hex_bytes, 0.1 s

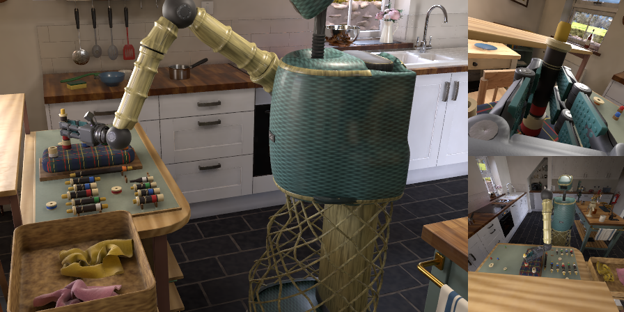R -605 583 1760, -91 0 42, 42 0 91, 22. Base. Camera 741, 0 36 93, 100 -1 0

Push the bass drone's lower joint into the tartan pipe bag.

84C8007FF800800800FFF800800800
